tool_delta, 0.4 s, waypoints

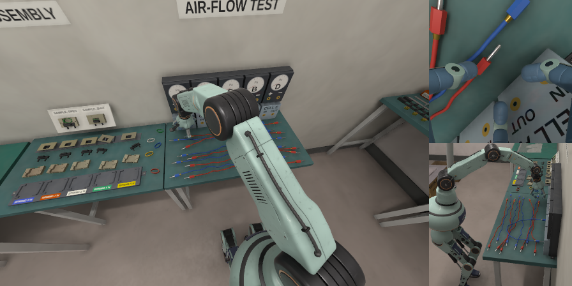R -165 637 555, -12 98 18, -34 -21 92, 52, tips 0 -36 139, 28 17 136, -29 17 136. Base. Head -10 54. Camera 693, 0 81 59, 100 0 0

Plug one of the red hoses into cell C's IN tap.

R500472491513521476479t500509493i490494497m509494497 B500500500 E499499
